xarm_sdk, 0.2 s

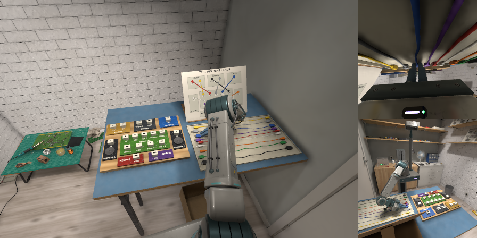R 597 -186 821, 8 81 -58, -100 10 0, 5. Base. Head -16 43. Camera 3 127 1548, 70 -20 -68, -28 -96 0
arm.set_servo_cartesian([596.6, -185.7, 821.1, 179.6, 54.6, -96.1])
arm.set_gripper_position(37)
base.move(0.0, 0.0, 0.0)
head.move(-16.1, 42.8)

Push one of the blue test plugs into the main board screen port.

arm.set_servo_cartesian([596.4, -194.0, 821.0, 179.6, 54.4, -96.0])
arm.set_gripper_position(1)
